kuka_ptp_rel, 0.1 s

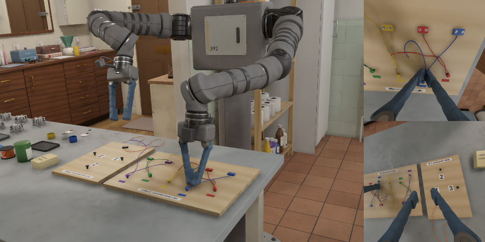R joints 101 40 -108 99 -122 72 -131, 639 -173 170, 39 9 -91, -6 -99 -13, 37. L joints 70 9 -67 42 -149 94 170, 736 127 32, 18 -3 -98, 20 98 1, 0. Camera 1582 538 487, -85 -44 -29, -44 89 -6

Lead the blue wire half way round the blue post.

L: PTP_REL {A1 0.32, A2 -0.48, A3 -0.28, A4 -0.73, A5 -0.23, A6 0.30, A7 0.22}
L: GRIP(37.0)
